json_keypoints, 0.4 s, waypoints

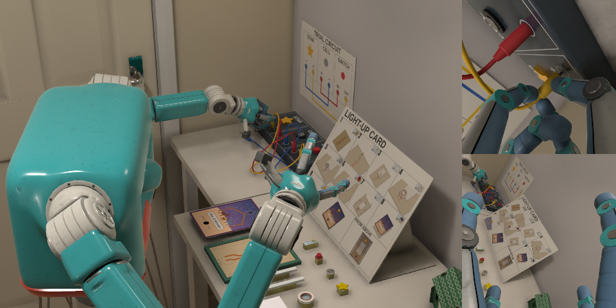R 437 -195 432, 32 94 -11, 94 -33 -12, 126, tips 0 -73 123, 72 0 123, 0 72 123, -72 0 123. L 437 744 71, 78 39 -48, -41 -26 -88, 0, tips 0 25 123, 10 0 124, 0 17 79, -5 0 123. Base. Camera 290 -1390 1159, 1 87 -50, 100 -2 -2
{"right": {"points": [398.8, -307.6, 445.6, 368.9, -170.4, 440.8, 505.6, -219.0, 423.5], "thumb": [0.0, -72.6, 123.2], "index": [72.4, 0.0, 123.3], "middle": [0.0, 72.4, 123.3], "ring": [-72.4, 0.0, 123.3]}, "left": {"points": [343.0, 697.4, 129.0, 433.1, 741.7, 62.5, 441.3, 746.8, 80.0], "thumb": [0.0, 24.7, 123.2], "index": [10.1, 0.0, 124.2], "middle": [0.0, 17.2, 79.2], "ring": [-5.2, 0.0, 123.2]}, "base": [0.0, 0.0, 0.000]}

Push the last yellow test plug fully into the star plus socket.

{"right": {"points": [399.3, -307.0, 445.7, 369.4, -169.8, 440.8, 506.1, -218.4, 423.5]}, "left": {"points": [342.7, 697.9, 124.9, 432.2, 742.0, 57.5, 440.5, 747.3, 75.0], "thumb": [0.0, 24.9, 124.0], "index": [3.2, 0.0, 121.0], "middle": [0.0, 17.4, 79.9], "ring": [-9.8, 0.0, 123.3]}}
